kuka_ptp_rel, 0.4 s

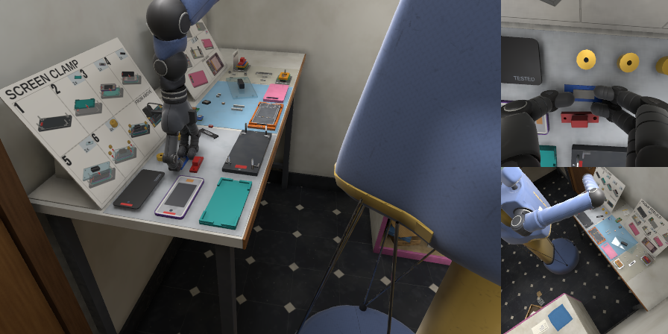R joints 103 -4 -113 105 -64 6 -103, 570 225 865, -1 1 -100, 52 -86 -1, 27, tips 0 -27 158, 15 23 160, -15 21 159. Torso joints 691. Base. Camera -85 649 1366, 57 -60 -56, -72 -69 0

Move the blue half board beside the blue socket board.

PTP_REL {A1 0.45, A2 0.14, A3 0.42, A4 0.28, A5 -0.26, A6 0.42, A7 0.18}
GRIP(10.5)
SET_index({index_x 0.0, index_y -1.7, index_z -0.5})
SET_middle({middle_x 0.0, middle_y -2.1, middle_z -0.7})
